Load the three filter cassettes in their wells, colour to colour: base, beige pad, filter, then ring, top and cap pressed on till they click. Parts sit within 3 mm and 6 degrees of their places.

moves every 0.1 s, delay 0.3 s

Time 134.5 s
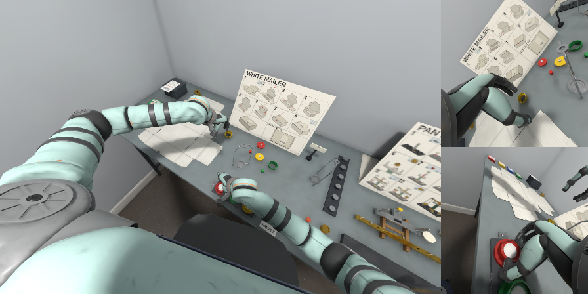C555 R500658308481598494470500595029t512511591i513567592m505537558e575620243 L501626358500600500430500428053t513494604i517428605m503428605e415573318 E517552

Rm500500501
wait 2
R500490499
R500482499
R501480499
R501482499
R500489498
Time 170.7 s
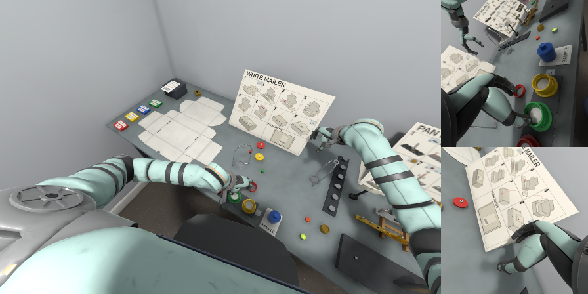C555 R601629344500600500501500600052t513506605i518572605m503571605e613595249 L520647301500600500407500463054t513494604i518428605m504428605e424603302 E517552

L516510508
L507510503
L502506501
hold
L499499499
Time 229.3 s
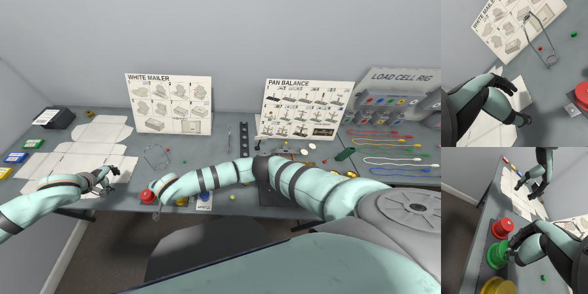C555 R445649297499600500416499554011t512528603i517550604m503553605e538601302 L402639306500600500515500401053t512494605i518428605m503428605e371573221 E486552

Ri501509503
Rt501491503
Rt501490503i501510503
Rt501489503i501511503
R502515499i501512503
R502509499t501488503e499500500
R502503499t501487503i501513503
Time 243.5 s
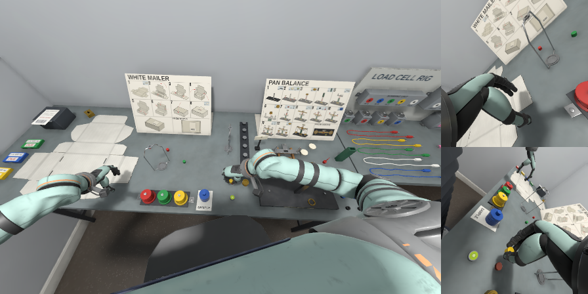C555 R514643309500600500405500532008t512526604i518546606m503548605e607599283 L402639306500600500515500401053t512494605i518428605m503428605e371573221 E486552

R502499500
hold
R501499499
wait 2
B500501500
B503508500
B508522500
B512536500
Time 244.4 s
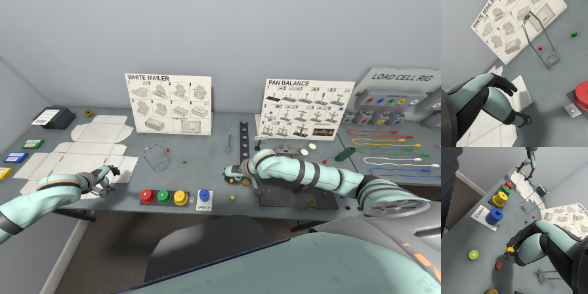C555 R514643309500600500405500532008t512526604i518546606m503548605e607599283 L402639306500600500515500401053t512494605i518428605m503428605e371573221 E486552

B515546500
Rt500507498i500493497m500499500 B516550500
B515547500
B513538500
B508524500
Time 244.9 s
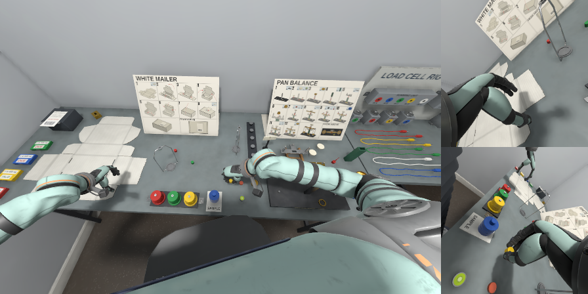C555 R513643309500600500405500532008t512526604i518546606m503548605e604599283 L400639306500600500515500401053t512494605i518428605m503428605e368573220 E486552

B503509500
hold
hold
Rt503507498i499495498
hold
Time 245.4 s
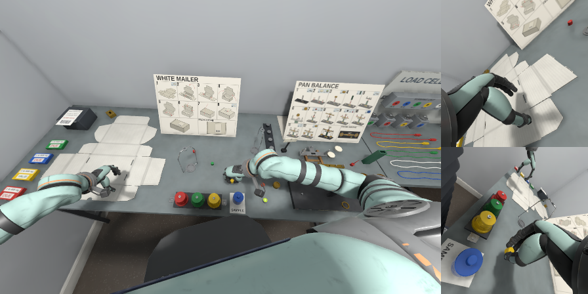C555 R516643309501600500405501532008t511526604i519545605m503548606e611598282 L404640306501600500515500401053t512494605i518428605m503428605e374573220 E486552

hold
hold
hold
hold
hold
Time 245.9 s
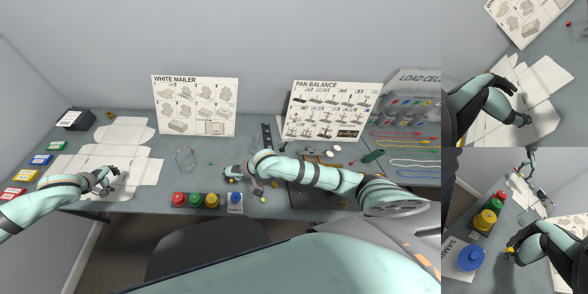C555 R514643309500600500405500532008t512526604i518546605m503548606e607599283 L402639306500600500515500401053t512494605i518428605m503428605e371573221 E486552

R494496494
R486493488500499500500
R478493482500498500500
R472496477500497500500
R471499476500497500500
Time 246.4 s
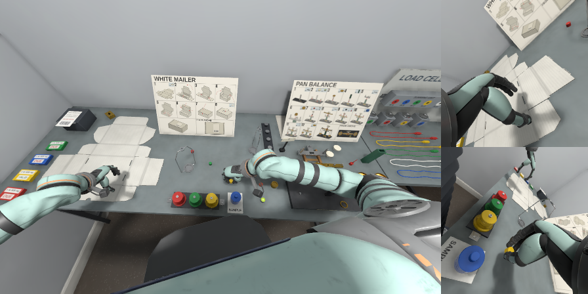C555 R513643308500600500405500532008t512526604i518546605m503548606e606599283 L401639306500600500515500401053t512494605i518428605m503428605e370573221 E486552

R474500477500497500500
R480502482
R487504488500499501500
R494503494
hold
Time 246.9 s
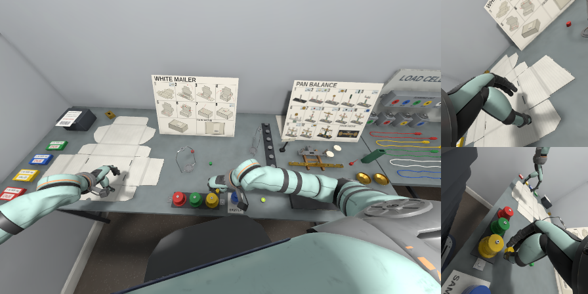C555 R499642297501600500404500528008t512526604i518546605m503548606e594608284 L402639306500600500515500401053t512494605i518428605m503428605e371573221 E486552

hold
R501503499
R500506498
R500506498
R500506499t502507499i499494498m501498499
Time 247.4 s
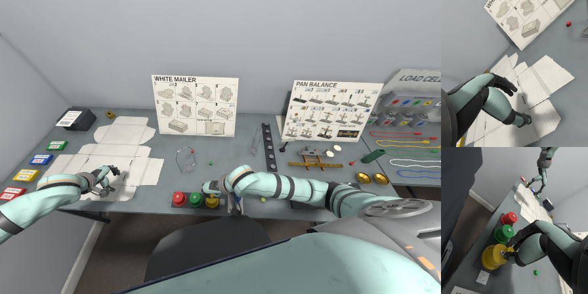C555 R495643294500600500404500527008t512526604i518546605m503548606e590611283 L402639306500600500515500401053t512494605i518428605m503428605e371573221 E486552

R501505500
R501503500
R501503499
R501503499
hold
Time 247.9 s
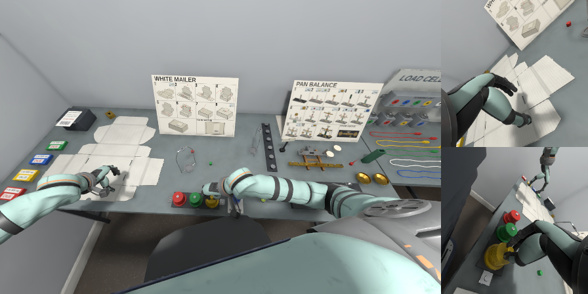C555 R495647294500600500404500527008t512526605i518546606m504548605e590612281 L402639306500600500515500401053t512494605i518428605m503428605e371573221 E486552

hold
hold
hold
R501499499t501506499i499496499
Rt500502500i500499500m500499500
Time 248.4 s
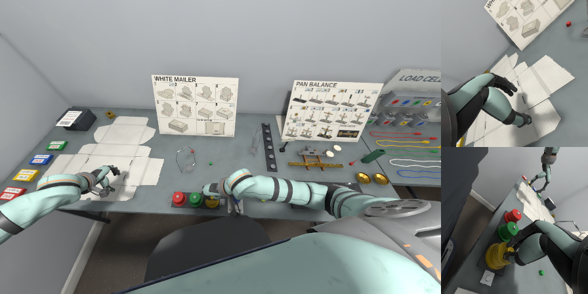C555 R495648294500600500404500527008t513525605i518546605m504548605e591612281 L402639306500600500515500401053t512494605i518428605m503428605e371573221 E486552

Rt500499500i500501500m500501500
Rt500498500m500501500
Rt500498500i500502500m500502500
Rt500498500i500502500m500503500
Rt500496500i500507500m500507500
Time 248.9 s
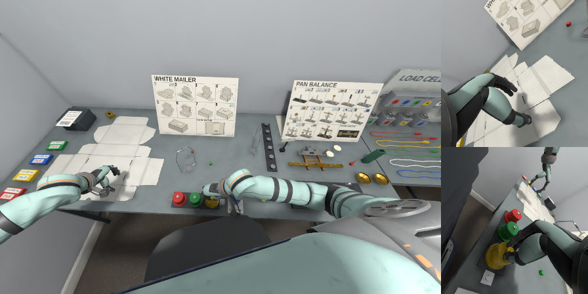C555 R495649294500600500404500527010t512525605i518547606m504548606e591612280 L402639306500600500515500401053t512494605i518428605m503428605e371573221 E486552

Rt500498500i500508500
Rt500500499
hold
Rt500502500
hold
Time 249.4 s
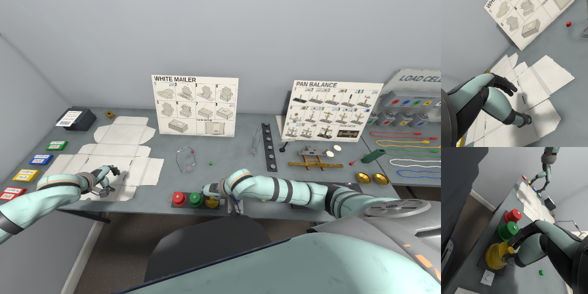C555 R495649294500600500404500527020t512521605i518553606m504554606e591612280 L402639306500600500515500401053t512494605i518428605m503428605e371573221 E486552

R501498499i500500499
R501494499
R500489500
R497490502
R494493503
R492497504
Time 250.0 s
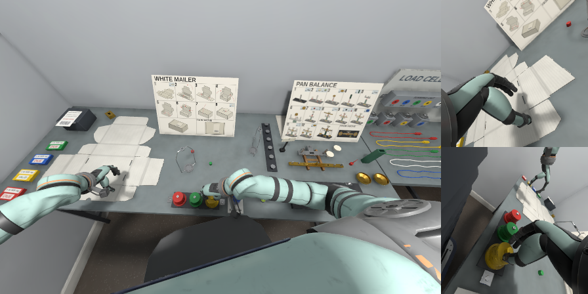C555 R495647294500600500404500527020t512523605i518556605m504556606e591612281 L402639306500600500515500401053t512494605i518428605m503428605e371573221 E486552

R492500504
R495502502
R499504500
R501505500
R502506500
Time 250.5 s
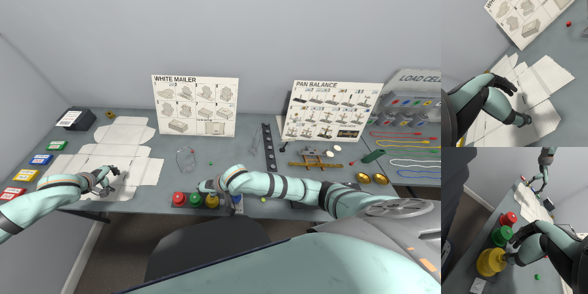C555 R491646296500600500404500527020t512523605i518556605m504556606e587612284 L402639306500600500515500401053t512494605i518428605m503428605e371573221 E486552

R502508500t501499500
R502510500
R502512500t500498500
R501513500
R501513500
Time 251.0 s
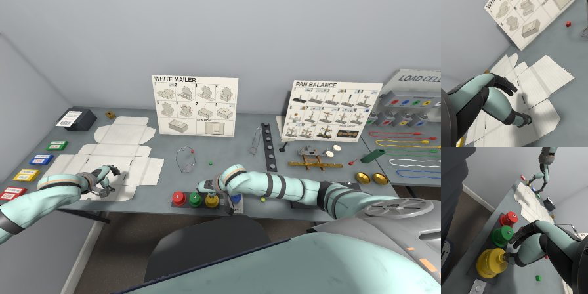C555 R491647296500600500404500527019t513524604i518556605m504556606e586612284 L402639306500600500515500401053t512494605i518428605m503428605e371573221 E486552

R502513501t501497501
Rt501497502
hold
R501511501t501496503
R501505501
R501498502t501492503i500502501m500502500
R501493506500502501500t501492502
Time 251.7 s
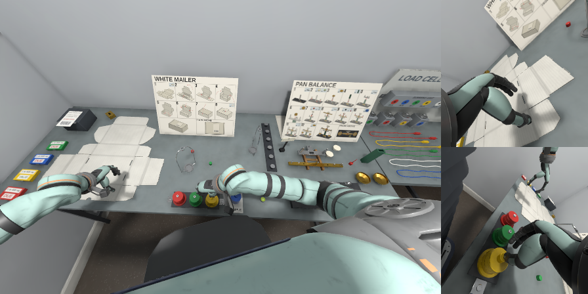C555 R491647296500600500404501527018t512525603i518556605m504556606e585613285 L401639307500600500515500401053t512494605i518428605m503428605e371573222 E486552

R502491513501504501500t500493501
R503493524501507501500t500500499
R503498535500511501500t499503499
R502502542500513500500
R502505546501513500500
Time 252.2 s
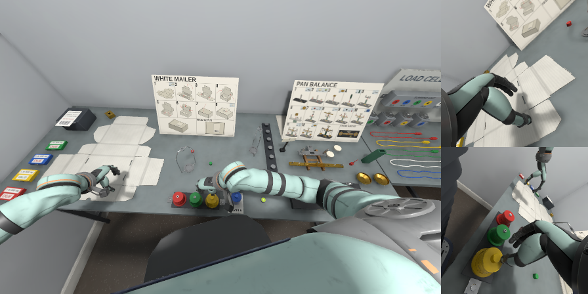C555 R491645299500600500404500530028t513518606i518558606m504558606e586612285 L402639306500600500515500401053t512494605i518428605m503428605e371573220 E486552

R502507548501513500500
R502508546501513500500
R502509540501512500500
R502510534501511500500
R501511524501509501500
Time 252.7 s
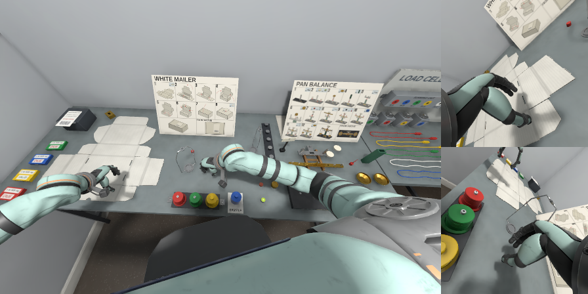C555 R492647322500600500414500551025t513520605i518558606m504558606e583609290 L402639306500600500515500401053t512494605i518428605m503428605e371573220 E486552

R501511513501506501500
R501506505
R501501501500501500500
hold
hold
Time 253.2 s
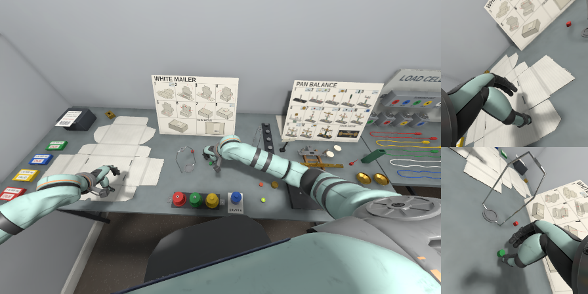C555 R492653339500600500424500565025t513520605i518558606m504558606e577610293 L402639306500600500515500401053t512494605i518428605m503428605e371573220 E486552

R501505499
R500512498
R500513498
R501511499
R501509500
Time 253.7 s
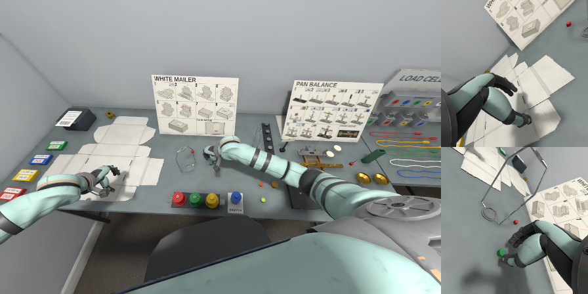C555 R492655339500600500425500566025t513520605i518558606m504558606e577610292 L402639306500600500515500401053t512494605i518428605m503428605e371573220 E486552

R501506500
hold
hold
Rt500505499i499495499m500496499
Rt500507499i499493499m500494499
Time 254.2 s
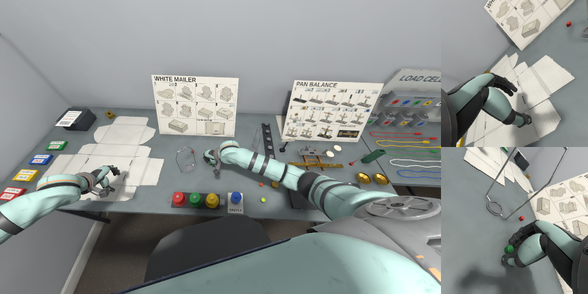C555 R492661339500600500425500566025t513520605i518558606m504558606e576611291 L402639306500600500515500401053t512494605i518428605m503428605e371573220 E486552

Ri500493500
Rt500504500i500495500m500496500
Rt500503500i500495500m500496500
Rt500503500i500494499m499496500
Rt500499500i500499500m499496500
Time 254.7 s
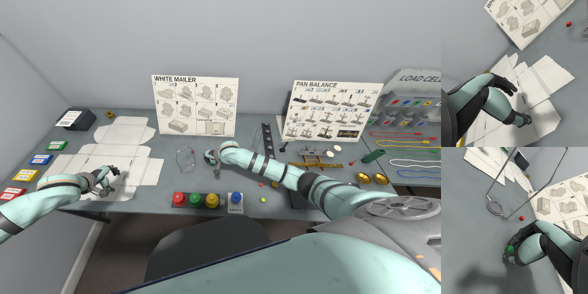C555 R492661339500600500425500566013t513526604i518552606m504552605e576612291 L402639306500600500515500401053t512494605i518428605m503428605e371573220 E486552

R501499499m500496501
Rm500495500
Rt500504499i500497499m500500499
Rt501508498i500495498m500500498
Rm500501499
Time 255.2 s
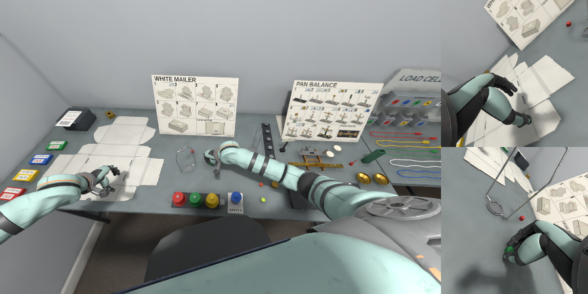C555 R492661339500600500425500566011t512525605i518549606m503548606e576612291 L402639306500600500515500401053t512494605i518428605m503428605e371573220 E486552

Rt500506499i500497499
Rt500505499m500499500
Rt500504499
hold
hold
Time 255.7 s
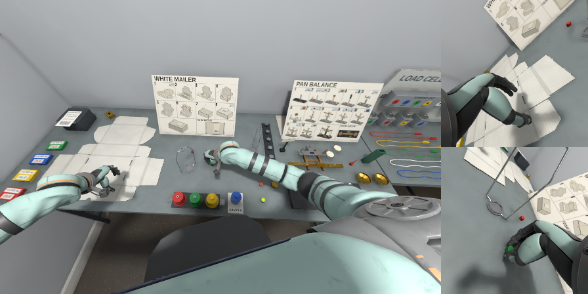C555 R492661339500600500425500566009t512527604i518549605m503548605e576612291 L402639306500600500515500401053t512494605i518428605m503428605e371573220 E486552

R501489499500499500500
R500478497500497500500
R499470492500494500500
R497465486500492500500
R493467474500490500500t501505499i499496499m501498499
R490473464500489500500
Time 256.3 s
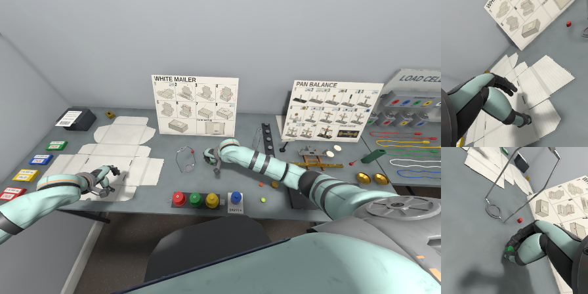C555 R492657338500600500423500564009t512527604i518549605m503548605e577610292 L402639306500600500515500401053t512494605i518428605m503428605e371573220 E486552

R488482457500489500500t501506499i499495499m500497499
R487491453499488500500
R486496452499488500500m500498499
R487499453500489500500
R488500457500490500500
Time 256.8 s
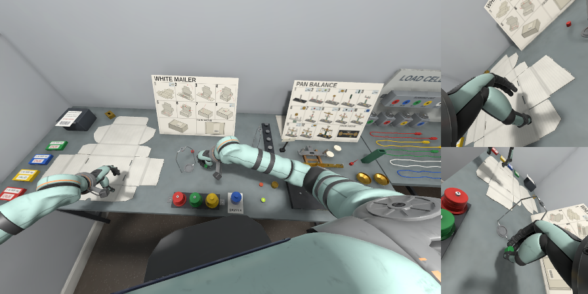C555 R488642323500600501413500549009t513527605i518548606m504548605e579609293 L402639306500600500515500401053t512494605i518428605m503428605e371573220 E486552

R490501463499491500500
R493503472499493500500
R496504482500495501500i500496498
R498502490t500505499
Ri500497499m500499500
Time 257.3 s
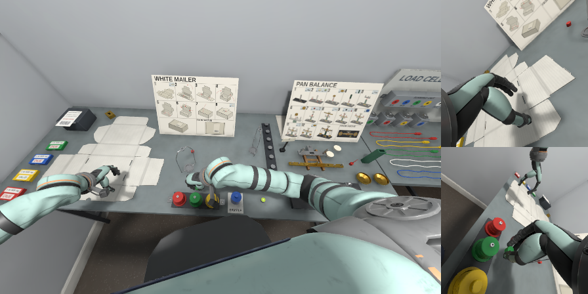C555 R480642299500600500405500531009t513527605i518548606m503548605e574613289 L402639306500600500515500401053t512494605i518428605m503428605e371573221 E486552

hold
hold
R500502500
R500505500
R500506500
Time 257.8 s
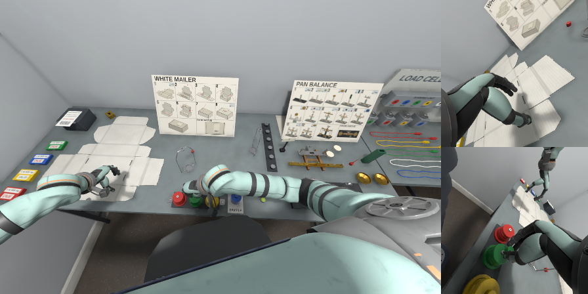C555 R479643294500600500404499527009t512527605i518549606m503548605e574614287 L402639306500600500515500401053t512494605i518428605m503428605e371573221 E486552

R501506500
R501505499
R501504499
R501503499
R501503500
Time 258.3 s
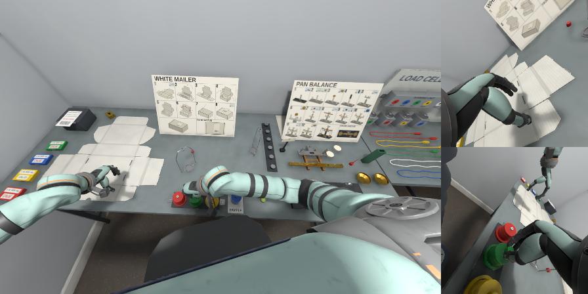C555 R478646295500600500404500526009t512527605i518549606m503548605e574615286 L402639306500600500515500401053t512494605i518428605m503428605e371573221 E486552

hold
hold
hold
Rt500502499i500498499
Rt501500500i500499500m500499500
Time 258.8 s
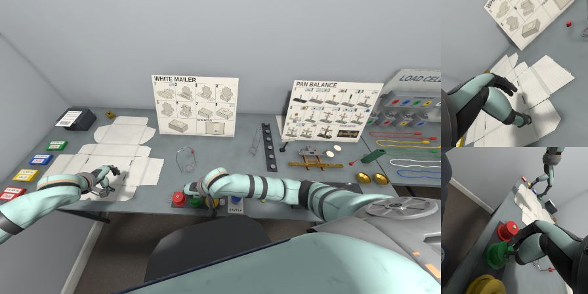C555 R478649295500600500404500527009t512527605i518549606m503548605e574615286 L402639306500600500515500401053t512494605i518428605m503428605e371573221 E486552

Rt500499500i500501500m500501500
Rt500499500i500502500m500502500
Rt500498500i500503500m500503500
Rt500497500i500503500m500504500
Rt500496500i500506500m500506500
